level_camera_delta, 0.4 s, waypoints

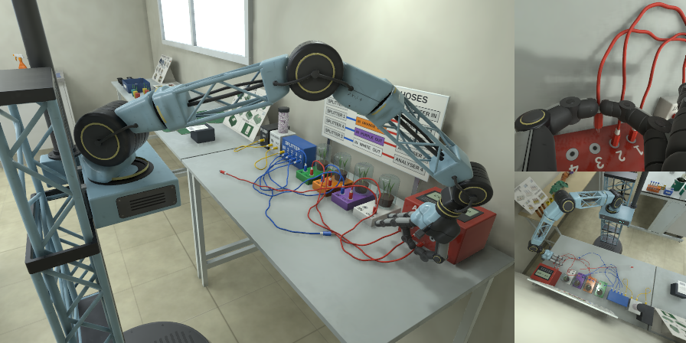R 463 619 765, -15 94 30, -53 -34 78, 0, tips 0 -15 158, 30 116 165, 0 9 160, -30 116 164. Base. Camera 659, 0 43 90, 100 0 0

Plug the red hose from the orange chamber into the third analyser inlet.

R506498502500500500499t500502498i500500499m500495497r500504497 B500500500
